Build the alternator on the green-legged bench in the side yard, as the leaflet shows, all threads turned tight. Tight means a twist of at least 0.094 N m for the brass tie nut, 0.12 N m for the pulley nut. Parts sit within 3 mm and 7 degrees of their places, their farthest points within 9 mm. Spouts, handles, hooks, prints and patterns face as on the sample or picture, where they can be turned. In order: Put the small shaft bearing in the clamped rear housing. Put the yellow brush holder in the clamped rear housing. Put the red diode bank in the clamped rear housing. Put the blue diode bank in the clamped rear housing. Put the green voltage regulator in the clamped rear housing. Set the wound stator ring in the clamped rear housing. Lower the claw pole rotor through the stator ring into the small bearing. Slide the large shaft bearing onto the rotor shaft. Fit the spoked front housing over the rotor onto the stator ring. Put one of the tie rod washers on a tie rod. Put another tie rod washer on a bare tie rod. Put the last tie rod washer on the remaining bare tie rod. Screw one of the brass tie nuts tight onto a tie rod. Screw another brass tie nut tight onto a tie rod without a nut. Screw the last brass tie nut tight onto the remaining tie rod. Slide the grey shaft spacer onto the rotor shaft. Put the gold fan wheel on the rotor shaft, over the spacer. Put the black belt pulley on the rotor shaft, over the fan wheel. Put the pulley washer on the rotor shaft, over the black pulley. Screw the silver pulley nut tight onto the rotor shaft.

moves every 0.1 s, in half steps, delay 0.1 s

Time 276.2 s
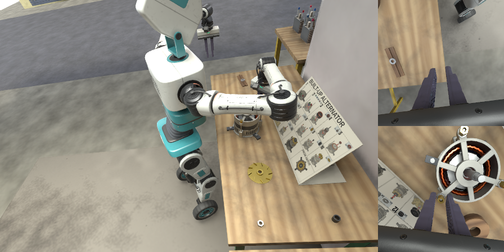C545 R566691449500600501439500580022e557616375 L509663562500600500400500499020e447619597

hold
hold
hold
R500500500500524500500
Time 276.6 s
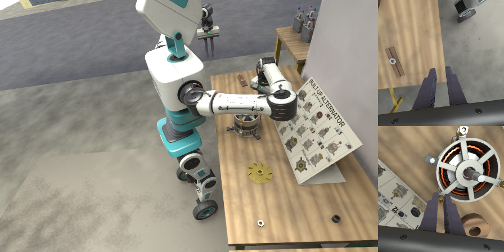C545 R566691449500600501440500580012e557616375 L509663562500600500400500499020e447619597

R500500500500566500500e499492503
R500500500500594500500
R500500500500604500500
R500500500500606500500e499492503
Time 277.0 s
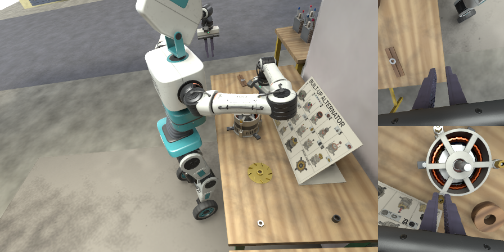C545 R566691449500600500469500595012e556615375 L509663562500600500400500499020e447619597

R500500500500606500500
R500500500501606502500
R500500500501606502500e498492501
R500502500500606500500
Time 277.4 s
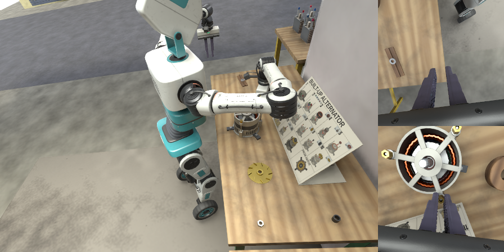C545 R566691449500600500556500583012e556614375 L509663562500600500400500499020e447619597

R501502502500604500500
R501502502500604500500
R501502502500606500500e498490501
R501502502500606500500
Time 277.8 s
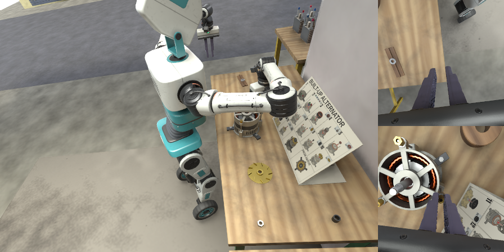C545 R566691449500600500598500518012e556613376 L509663562500600500400500499020e447619597

R501502502500606500500
R501502502500606500500e499492498
R501502502500604500500
R501502502500604500500
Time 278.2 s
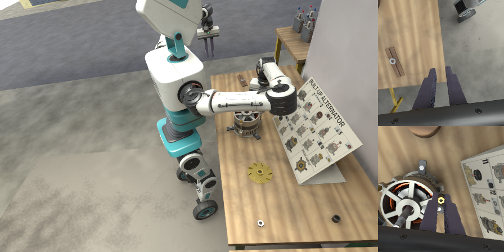C545 R566691449500600500586500450012e556611376 L509663562500600500400500499020e447619597

R501502502500606500500e498490501
R501502502500606500500
R501502502500606500500
R501502502500606500500
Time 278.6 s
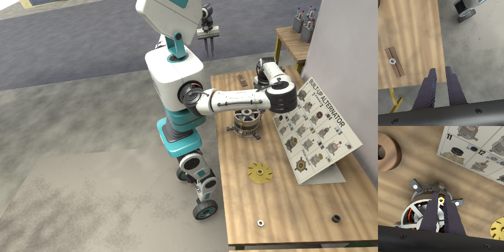C545 R566691449500600500514500401012e556609376 L509663562500600500400500499020e447619597

R501502502500606500500e498486504
R501502502500604500500
R501502502500604500500
R500502500500606500500
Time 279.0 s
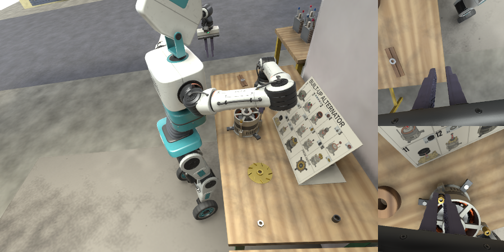C545 R566691449500600500438500421012e555607377 L509663562500600500400500499020e447619597

R500502500500606500500
R500502500500582500500e497488502
R500502500500538500500
hold
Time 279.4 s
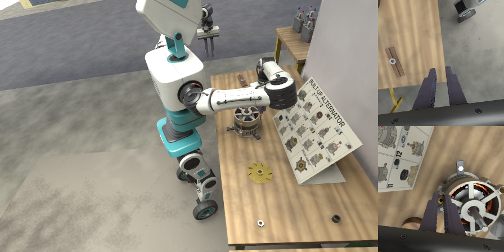C545 R566691449500600500401500483012e555605377 L509663562500600500400500499020e447619597

hold
R500502500500500500510
hold
hold
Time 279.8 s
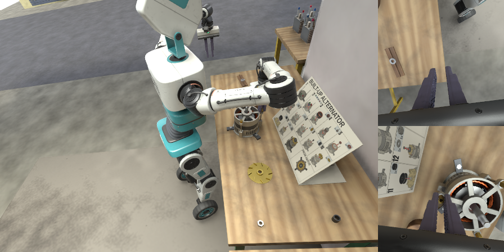C545 R566691449500600500401500487012e555605377 L509663562500600500400500499020e447619597

hold
R500500500500492500500
R500500500500454500500
R502500499500416500500
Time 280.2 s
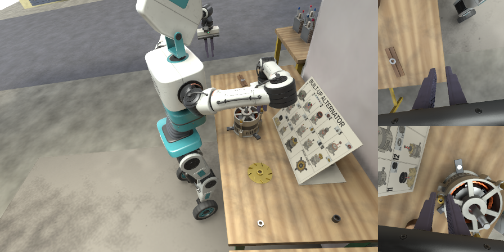C545 R566691449500600500401500485022e555605377 L509663562500600500400500499020e447619597

R502500499500398500500
R500500500500394500500e501506494
R500500500500394500500
R500500500500396500500
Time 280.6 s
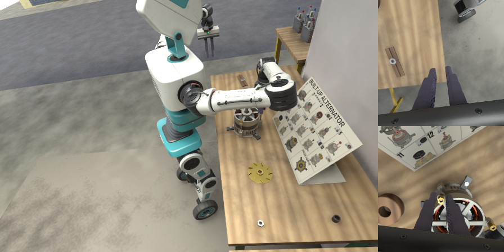C545 R566691449500600500435500424022e555608377 L510663562500600500400500499020e447619597

R500500500502396499500
R500500500502394499500e499506496
R500500500500394500500
R499498503500394500500
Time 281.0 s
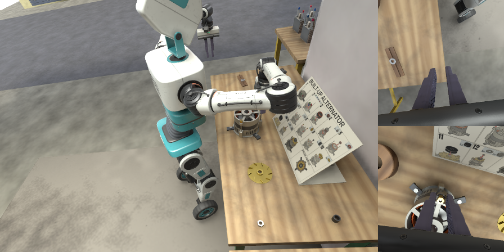C545 R566691449500600500510500400022e555610376 L509663562500600500400500499020e447619597

R501500502500394500500e502506499
R500500500500394500500
R500500500500396500500
R500500500500396500500
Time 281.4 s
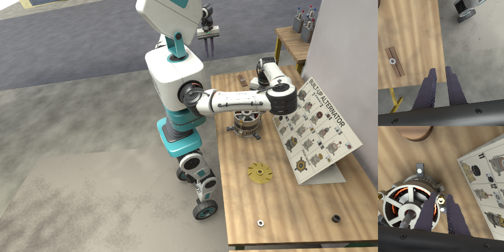C545 R566691450500600500585500447022e556611376 L509663562500600500400500499020e447619597

R500500500500394500500e500502500
R500500500500394500500
R500500500500394500500
R500500500500394500500
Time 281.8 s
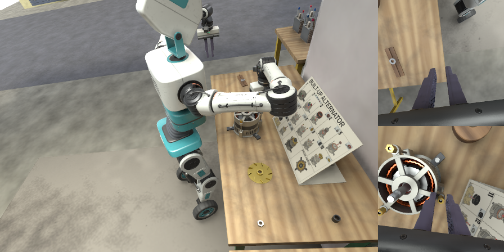C545 R566691450500600500597500524022e556613376 L509663562500600500400500499020e447619597

R500500500500394500500e500500500
R500500500500396500500
R500500500500396500500
R499502498500394500500
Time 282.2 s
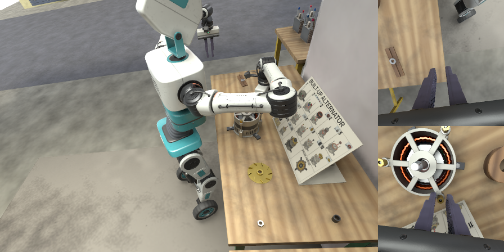C545 R566691450500600500550500586022e556614375 L509663562500600500400500499020e447619597

R500500500500394500500
R500500500500394500500e500500500
R500500500500394500500
R500500500499402498500
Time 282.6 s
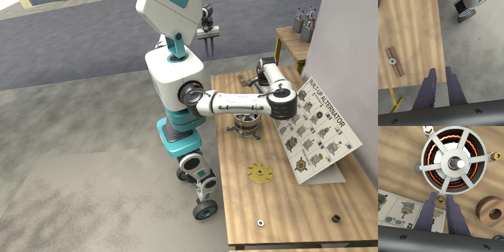C545 R566691449500600500472500596022e556616375 L509663562500600500400500499020e447619597

R502500499499440498500
R500500500500480500500
R500500500
R500500500500500500478
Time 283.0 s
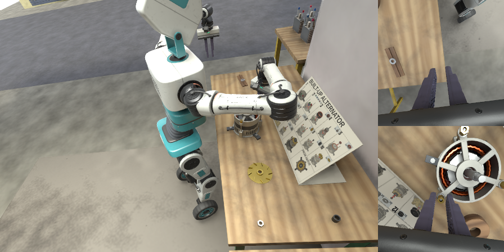C545 R566691449500600500439500579022e557616375 L509663562500600500400500499020e447619597

hold
hold
hold
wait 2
R500500500500508500500
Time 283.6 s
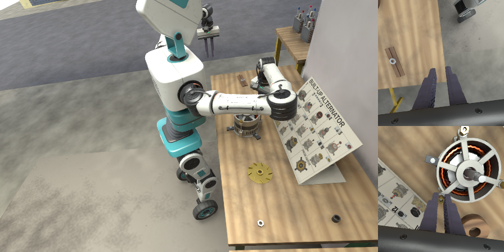C545 R566691449500600500439500579012e557616375 L509663562500600500400500499020e447619597

R500500500500544500500
R500500500500584500500e499492503
R500500500500602500500
R500500500500606500500
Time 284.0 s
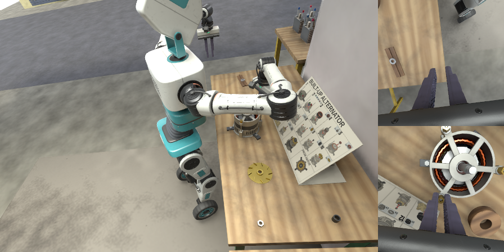C545 R566691449500600500468500595012e557616375 L509663562500600500400500499020e447619597

R500500500500606500500e499492503
R500500500500606500500
R500500500500606500500
R500500500500606500500e499492503
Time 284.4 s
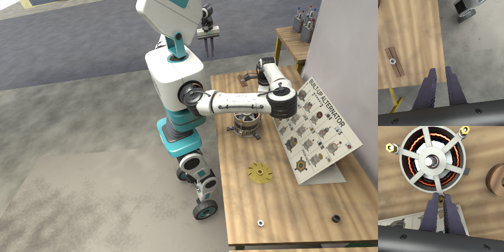C545 R566691449500600500547500588012e556614375 L509663562500600500400500499020e447619597

R500500500500606500500
R501500502502606499500
R501500502502606499500e497490499
R501500502502604499500
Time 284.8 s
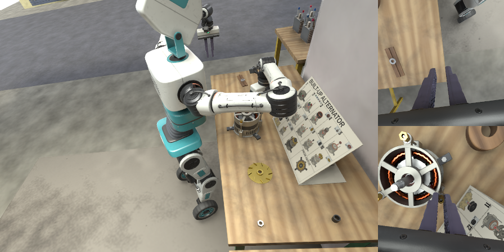C545 R566691449500600500593500537012e556613376 L509663562500600500400500499020e447619597

R501500502500604500500
R501500502502606499500
R501502502502606499500e498492501
R501502502500606500500
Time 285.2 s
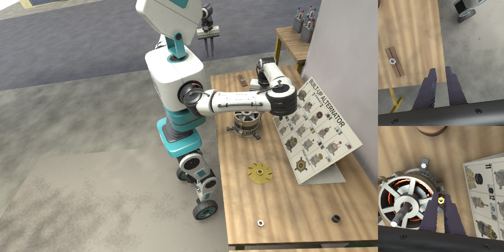C545 R566691449500600500591500459012e556612376 L509663562500600500400500499020e447619597

R501502502500606500500
R501502502500606500500e498490501
R501502502500606500500
R501502502500606500500
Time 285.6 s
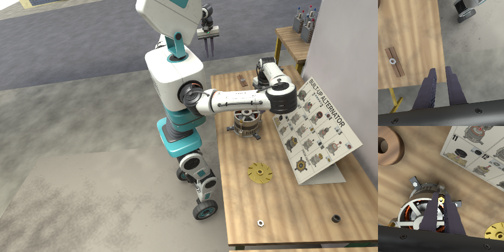C545 R566691449500600500524500403012e556610376 L509663562500600500400500499020e447619597

R503502501500606500500
R503502501500606500500e498488504
R503502501500606500500
R503502501500606500500
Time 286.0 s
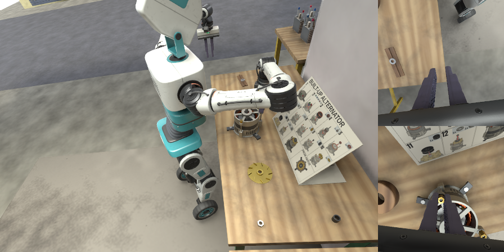C545 R566691449500600500446500416012e555608377 L509663562500600500400500499020e447619597

R502502499500606500500
R502502499500598500500e497488502
R500502500500560500500
R500502500500520500500
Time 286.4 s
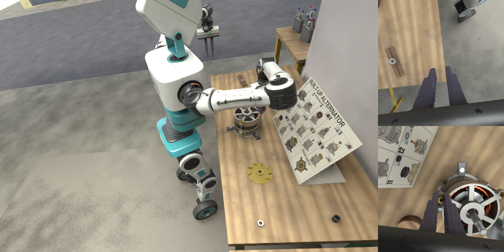C545 R566691449500600500404500470012e555606377 L509663562500600500400500499020e447619597

hold
hold
R500502500500500500510
hold
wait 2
